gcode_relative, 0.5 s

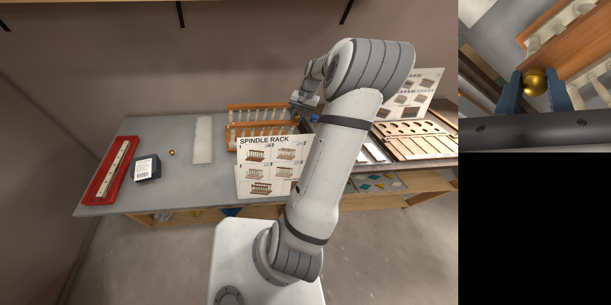R 622 -126 222, 0 0 -100, 42 91 0, 26. Base. Camera -1 156 706, 62 5 -79, 8 -100 0

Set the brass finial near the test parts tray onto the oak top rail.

G91 G1 X0.1 Y-0.2 Z2.7 A0.0 B0.0 C0.0 S0.4
